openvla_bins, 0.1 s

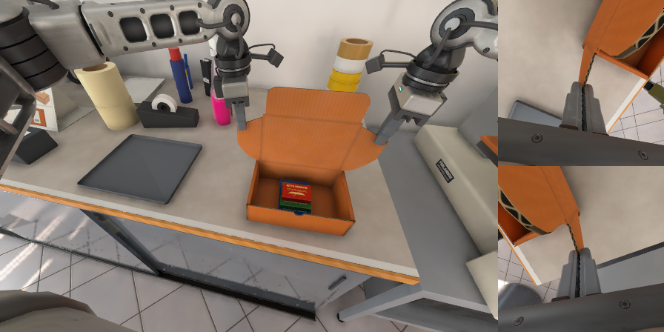R 293 -62 424, -8 68 73, 38 -66 65, 2. L -17 -103 463, 9 69 72, 4 72 -70, 2. Base. Head 14 46. Camera 459, 0 -70 -72

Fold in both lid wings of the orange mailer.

126 131 126 130 142 143 0 129 131 125 130 114 113 1 128 128 128 128 128
